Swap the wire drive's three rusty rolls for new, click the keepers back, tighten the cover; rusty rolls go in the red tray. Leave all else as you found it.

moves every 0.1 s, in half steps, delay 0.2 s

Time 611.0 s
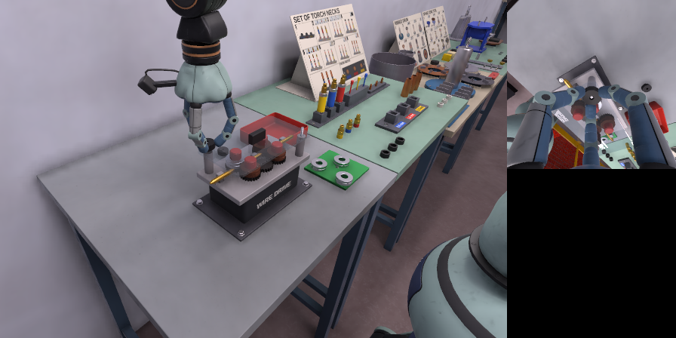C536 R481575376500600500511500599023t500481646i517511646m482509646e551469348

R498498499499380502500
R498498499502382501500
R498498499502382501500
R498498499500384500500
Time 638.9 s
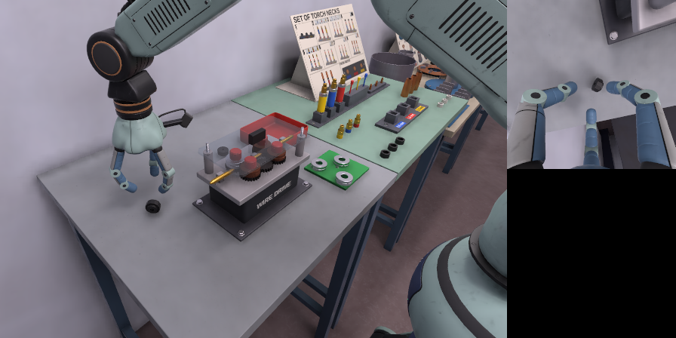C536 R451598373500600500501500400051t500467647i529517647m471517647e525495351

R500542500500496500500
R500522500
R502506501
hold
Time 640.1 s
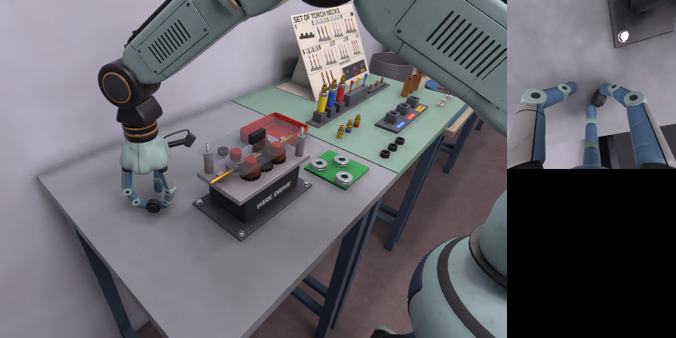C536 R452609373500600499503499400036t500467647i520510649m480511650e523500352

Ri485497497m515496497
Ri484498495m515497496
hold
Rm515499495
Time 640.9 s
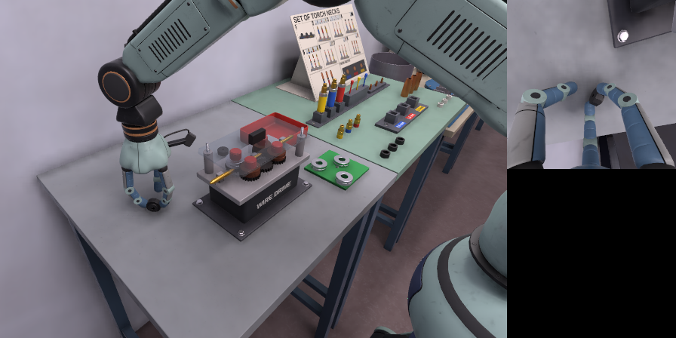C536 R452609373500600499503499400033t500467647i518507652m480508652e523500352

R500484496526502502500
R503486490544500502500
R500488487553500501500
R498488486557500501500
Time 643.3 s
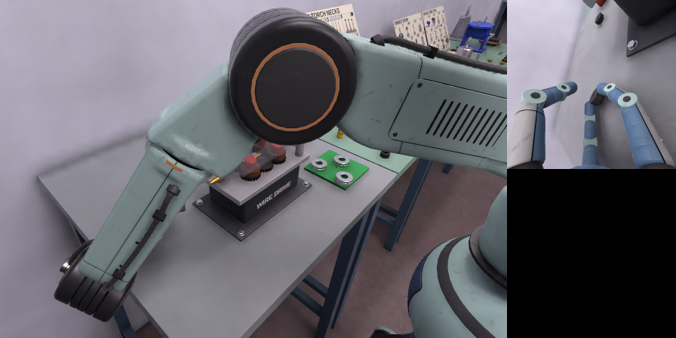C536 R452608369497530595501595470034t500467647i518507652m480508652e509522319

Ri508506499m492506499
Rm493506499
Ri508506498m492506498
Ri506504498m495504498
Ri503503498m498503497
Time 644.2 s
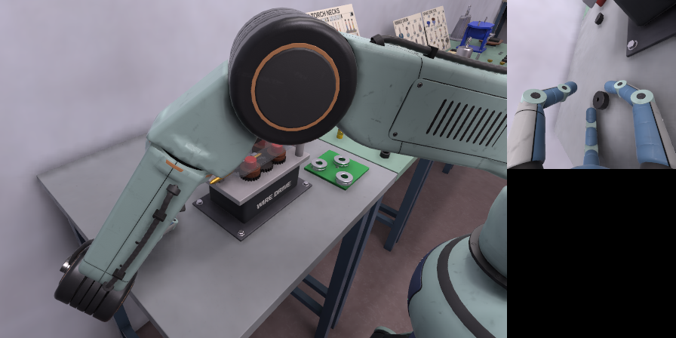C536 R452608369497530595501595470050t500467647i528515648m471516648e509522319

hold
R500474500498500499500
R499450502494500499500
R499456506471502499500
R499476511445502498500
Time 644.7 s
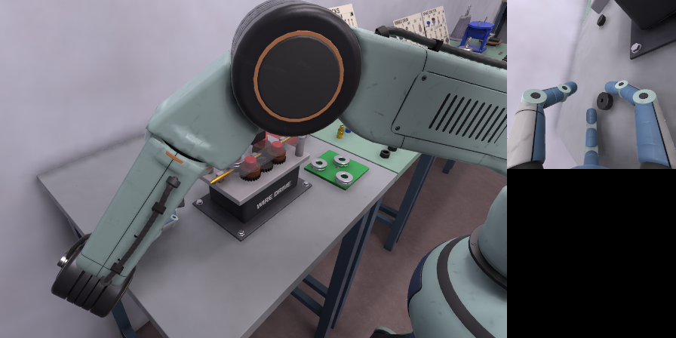C536 R452604369497531595502595469050t500467647i528516647m471517647e510520319

R501486512435500497500
R500486513432500498500
R500488513433500496500
R498490513433500496500
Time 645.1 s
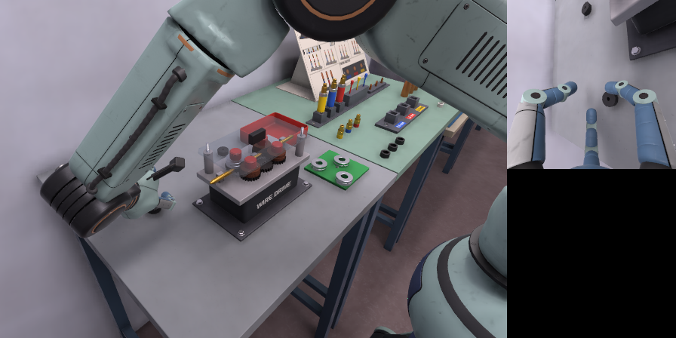C536 R452600371498565576502576435050t500467647i528516647m471517647e516502326

R497492514432500498500
R499494515432500498500
R499496515430500497500
R498498513436500498500
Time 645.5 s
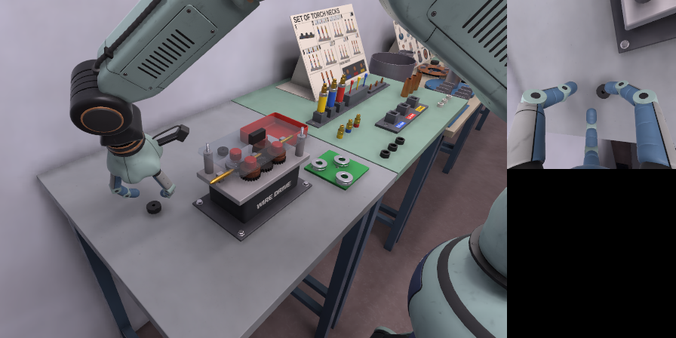C536 R452599372499593536503536407050t500467647i528516647m471517647e524492338

R498500508459498498500
R499500502
hold
hold
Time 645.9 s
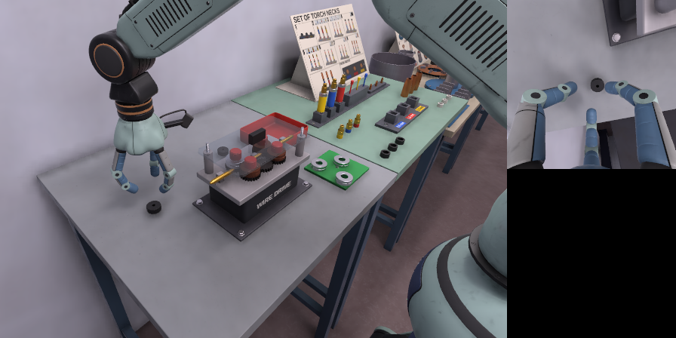C536 R452598374500600500503500400050t500467647i528516647m471517647e526495350

hold
hold
R500502500
R501502503
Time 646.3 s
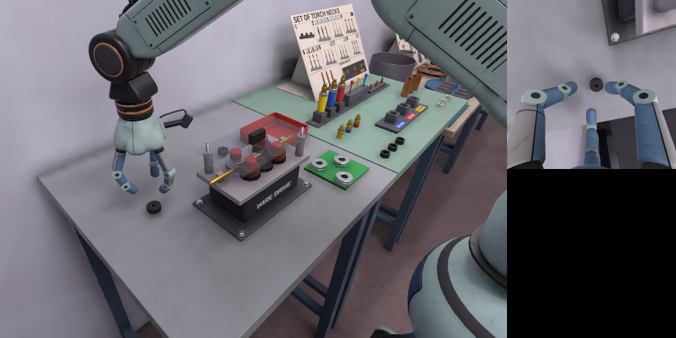C536 R452598373500600500503500400050t500467647i528516647m471517647e525495351

hold
hold
hold
hold
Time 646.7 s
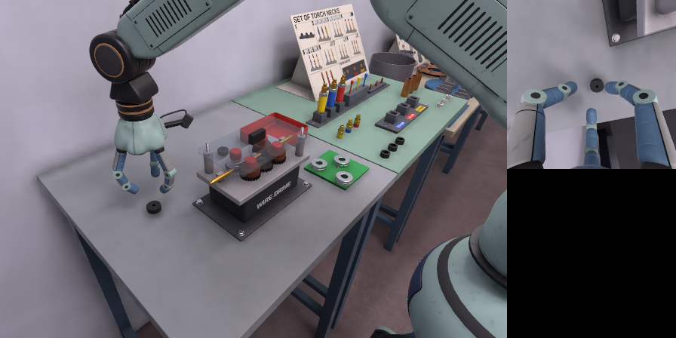C536 R452599374501600500503500400050t500467647i528516647m471517647e525495351

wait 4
R501480498t500505500i496498500m506497500
R503458499500508500500
R513434502500548500500t500502500i499500500m502499500
R528418507500592500500t500507498i490494496m510494496
R552418512500610500500t500502500i499499500m501499500
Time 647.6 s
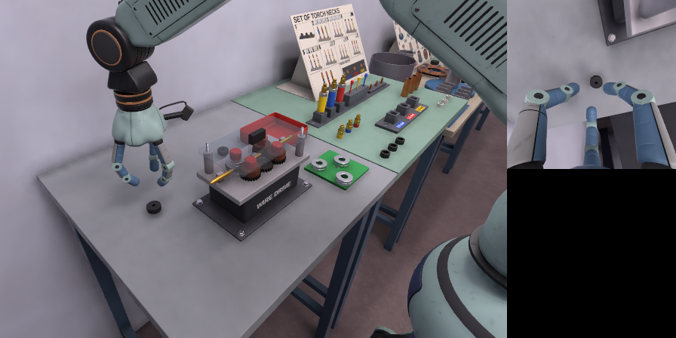C536 R452592373500600500496500400041t500471647i525514647m475514647e527493351

R572426517498612499500
R587438523498614499500m497502501
R597450525498614499500
R601462525499612497500
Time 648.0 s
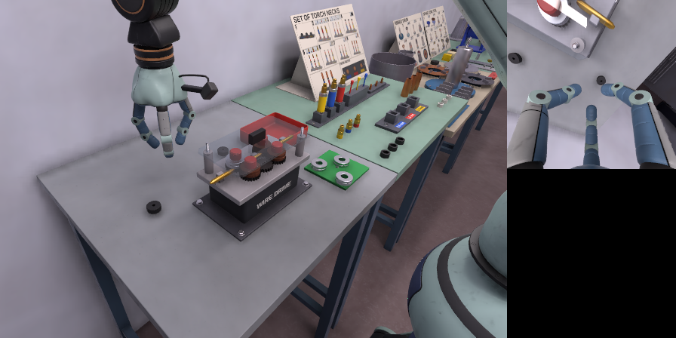C536 R465575376499600500423499436036t500474646i523513647m477513647e538479349

R606470525499612497500
R606482525499612497500
R604494524498610499500
R582508520498586499500
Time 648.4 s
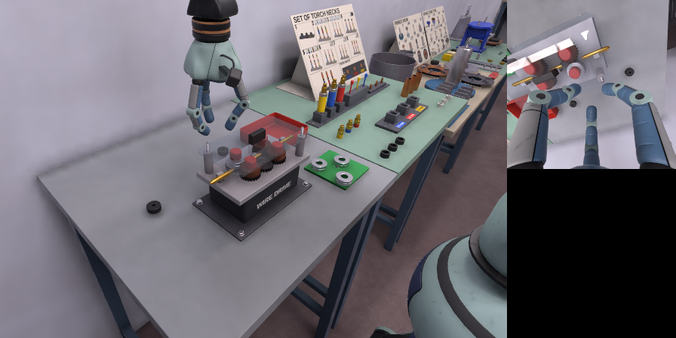C536 R488567381499600500401499516038t500473647i523513647m477514647e556466348

R556522514499558497500
R528536507499530497500
R509542504
R500528500
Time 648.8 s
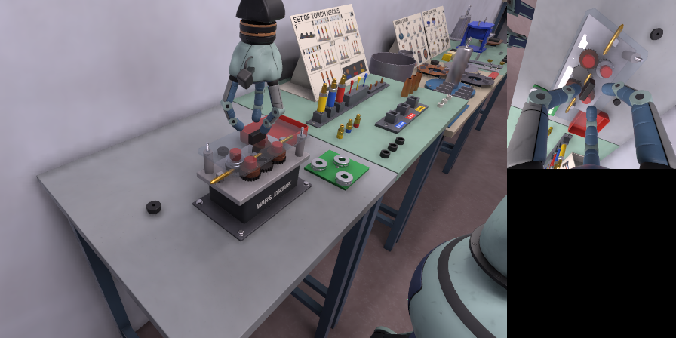C536 R504570385499600500426500567038t500473647i523513647m477514647e567460346

hold
hold
R500500500
Rt500505500i495498500m504497500
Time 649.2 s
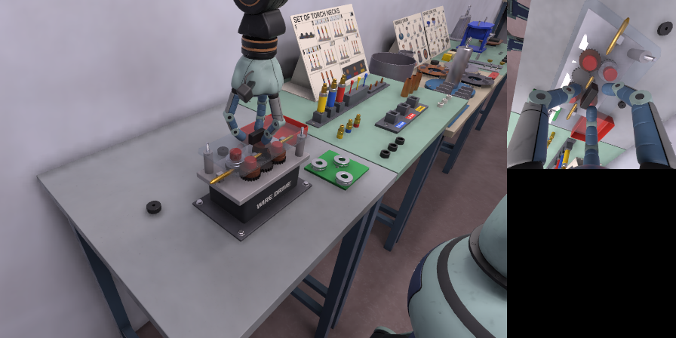C536 R504575385500600499427500568038t500473647i523513647m477514647e565462348

hold
Rt500505500i495497500m504497500
Rt500505500i495497500m504498500
Rt500505500i495497500m504498500
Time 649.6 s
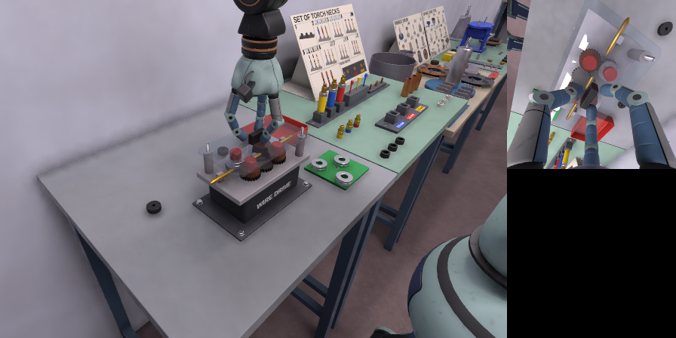C536 R504575385500600499427500568030t500478647i520512647m480511647e565462348

Rt500505500i495497500m504498500
Rt500505500i495497500m505497500
Rt500501500i499499499m505497500
Rm505497500
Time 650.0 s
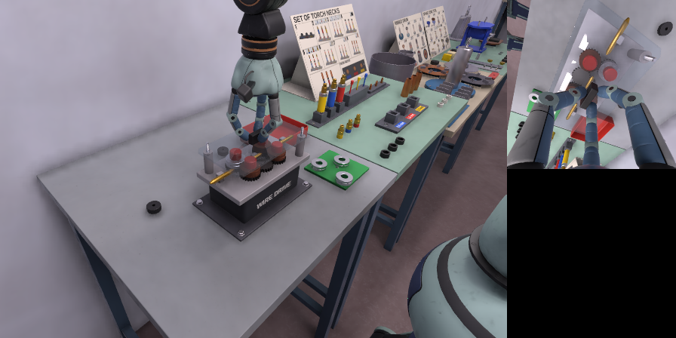C536 R504575385500600499427500568019t500483647i515509647m484509647e565462348

Rt500500499m506496499
Rm506496499
Rm506495499
Rm506495499
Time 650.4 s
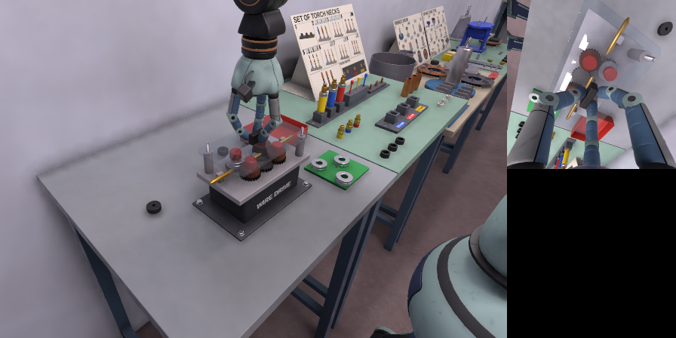C536 R504575385500600499427500568017t500482647i514509647m488508648e565462348

Rm507495499
Rt500507497i493496497m510493494
Rt500519490i479488486m523485481
Rt500528482i468482474m532478467
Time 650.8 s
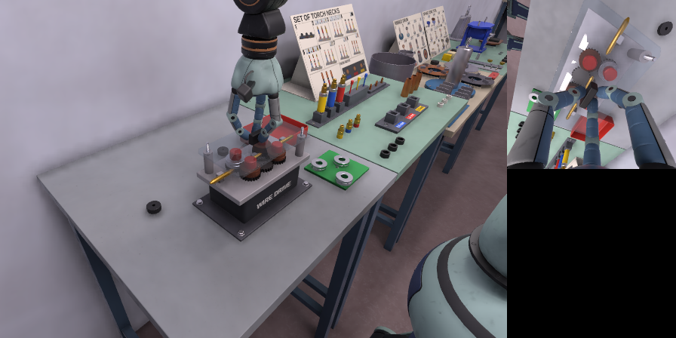C536 R504575385500600499427500568014t500482647i514508646m492507649e565462348

Rt500531480i472482475m530478468
Ri472482474
Rm529478470
Rt500529481
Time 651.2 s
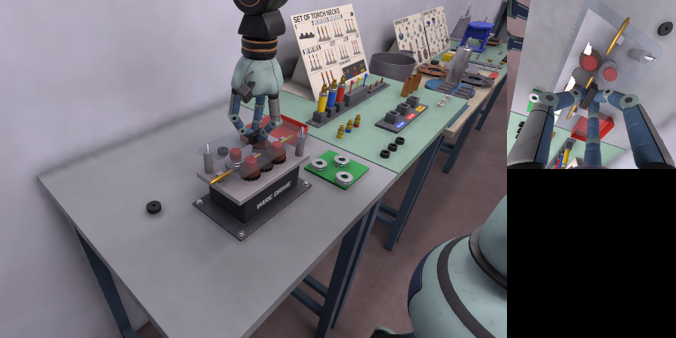C536 R504575385500600499427500568005t500485646i507506643m497506645e565462348

R500498500m528477470
R500496500
hold
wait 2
R500488500
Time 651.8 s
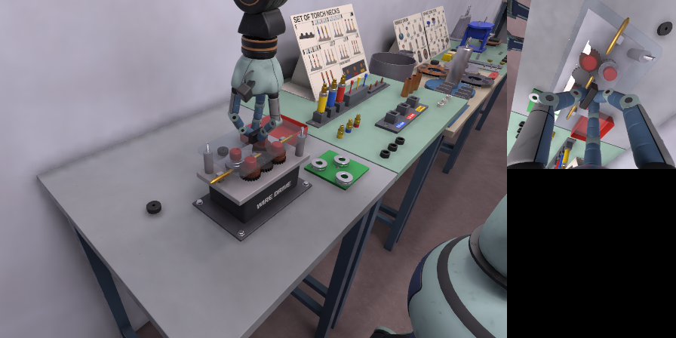C536 R504575385500600499427500568005t500485646i507506643m497506645e565462348

R500474500
R500464500t500530480m527477471
R498458495500504500500
R488448474500530500500
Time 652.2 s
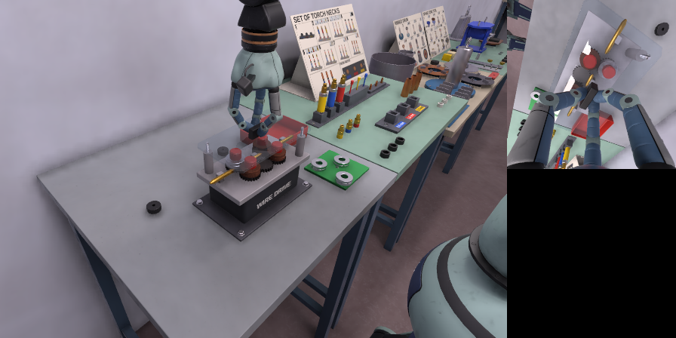C536 R504571385500600499427500568005t500485646i507506643m497506645e566461347

R476440450500560500500
R460458422500572500500
R449486404498572499500m526476472
R444512397498574499500
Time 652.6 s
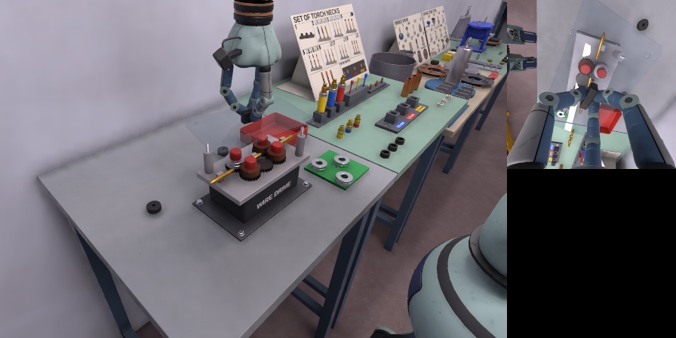C536 R500560378499600500451499587005t500485646i507506643m497506645e570458343

R447532400498572499500
R449552404497574501500
R455570415499574502500
R461588425500576500500
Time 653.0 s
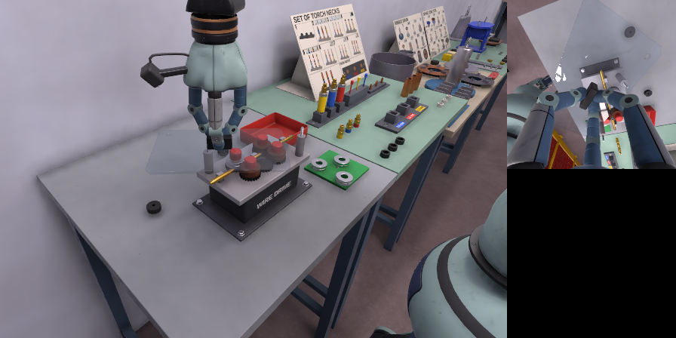C536 R488564356500600500503500600005t500485646i507506643m497506645e564460338

R468600438497572501500
R476608455499560502500t501530479m525475472
R483616467499548502500
R489612481499526502500
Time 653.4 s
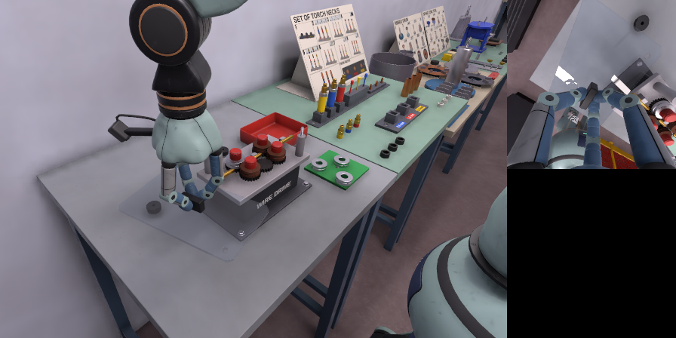C536 R479583340500600500555499584005t500485646i507506643m497506645e550466335

R495600491499508502500
R499574497
R500540500
R502518501
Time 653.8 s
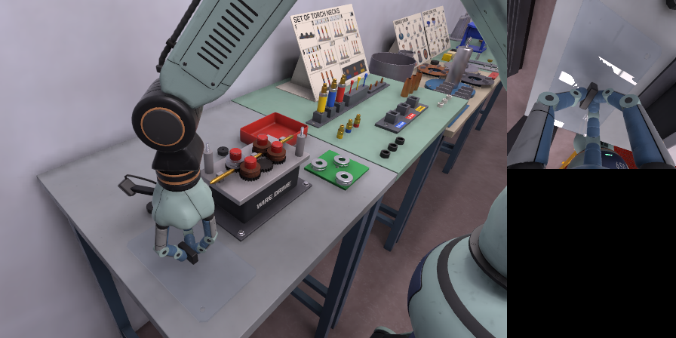C536 R477606336501600500568499573005t500485645i507506643m497506645e536477335

Rt501530479i473482475m524474473
hold
hold
hold
hold
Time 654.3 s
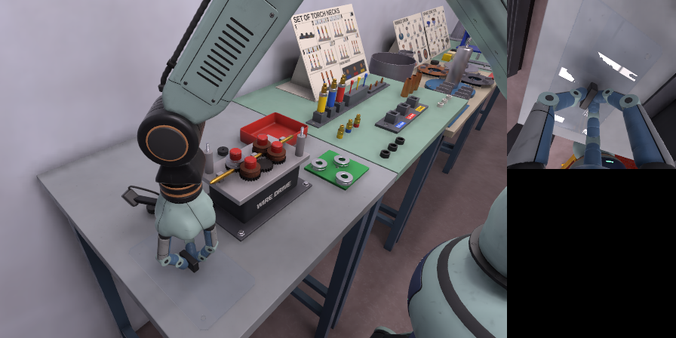C536 R477610337500600500568500573005t500485645i507506643m497506645e533480335

R500502500
R500506500
R500498500
hold
R500500500
Rt501530479m523473474
hold
Rt501531479
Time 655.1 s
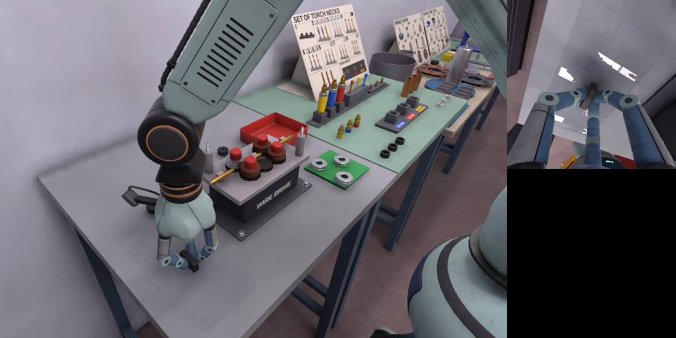C536 R477610337500600500568500573006t500484645i507507643m496507646e533480335

Rt501524485i479486482m521481480
Rt500509496i492495495m507492495
Rt500499500i501500500m499500500
Rt500497500i502501500m497501500
Rt500496500i504502500m496502500
Rt500489500i510504502m483507500
R500496500t500489501i512505503m480507500
R500480500t500496500m486504500
R501458503500498500500t500501500i506502501m495501500
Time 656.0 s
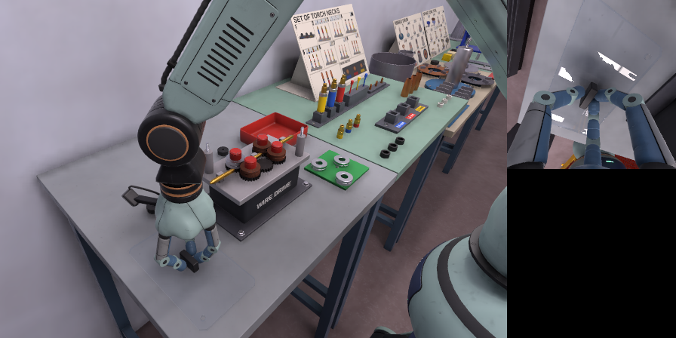C536 R477610337500600500568500573018t500478646i512509644m490510646e533480335

R505424512500488500500
R514398525500478500500m501499501
R526392551500472500500
R538400577501472498500
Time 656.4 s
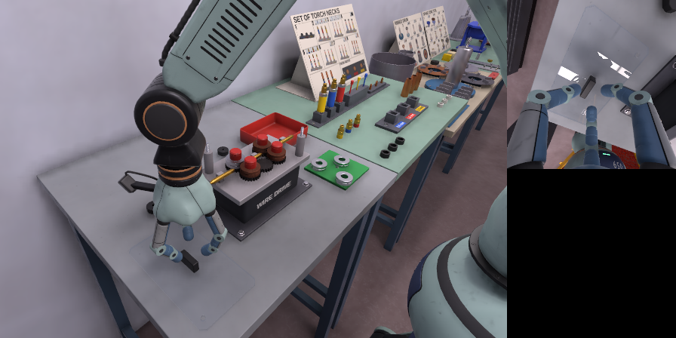C536 R478600338499600500565500576036t500474646i521513646m477514646e539475335

R548418597501472498500
R553440606501472498500
R557458615501472498500
R559472620501472498500
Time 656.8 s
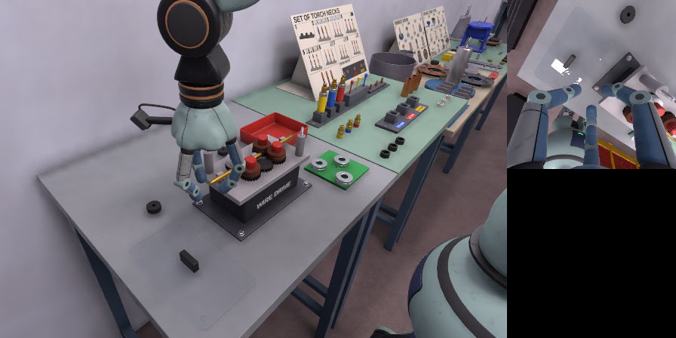C536 R486579353499600500548500588036t500474646i522513646m478513647e555464339

R561488626501472498500
R558502622501476498500
R550524603
R539544579503496499500
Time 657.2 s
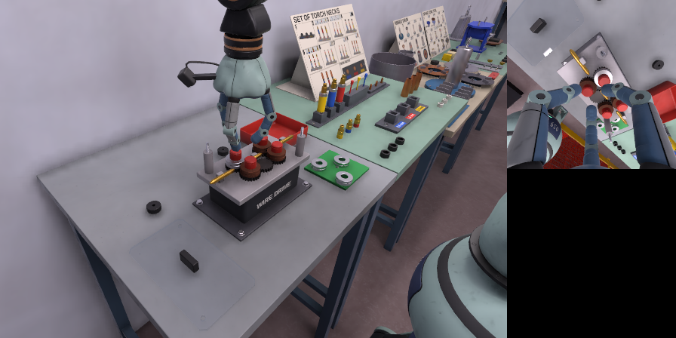C536 R499572378499600499528501596036t500474646i522513646m478513647e564461345

R521550544
R506544514
R502528501
R500510500
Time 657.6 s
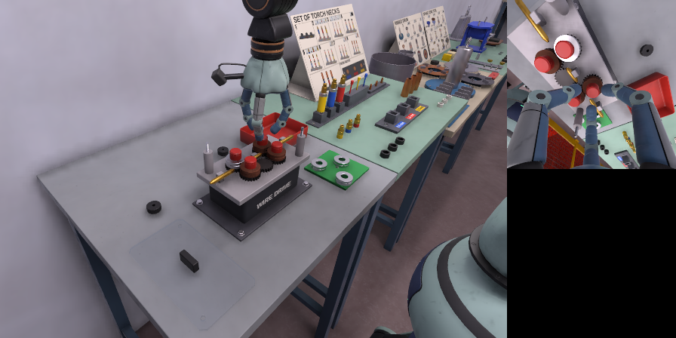C536 R508579395499600499522501597036t500474646i522513646m478513647e563464353

hold
hold
hold
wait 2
Rt500504501i497498501m505497500
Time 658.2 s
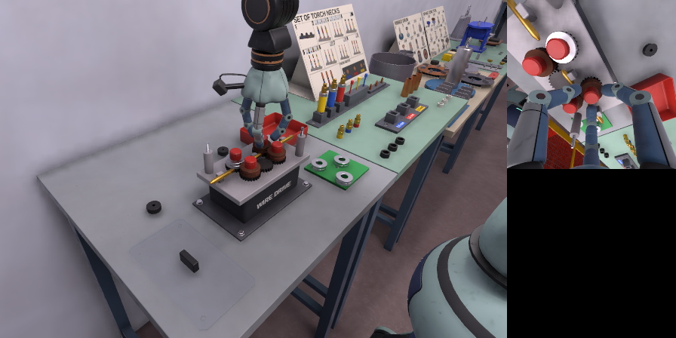C536 R508583395500600500522500597036t500474646i522513646m478513647e562465354

hold
Rt500505500i496498500m505497499
Rt500506500i495497500m504498500
Rt500504498i496497498m504498498
Rt500511495i486491493m515492493
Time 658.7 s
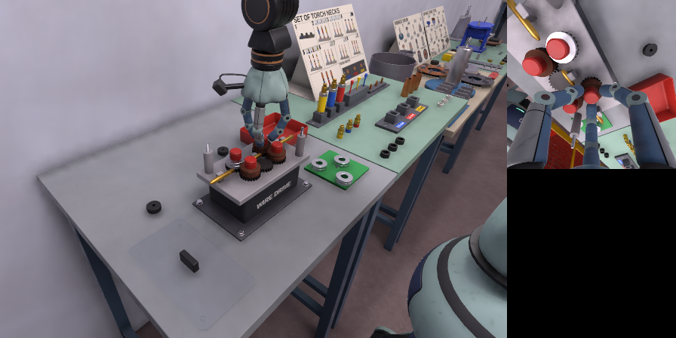C536 R508583395500600500522500597026t500479647i519511647m483510647e562465354

Rt500514493i482490490m519489489
Rt500514493i482490490m519489489
Rt500514493
hold
Rt500514493i482489489m519489489
R498490499t500515493m519489488
R498480499i481489489m520489488
R500470500t500516492i480488488m521488487
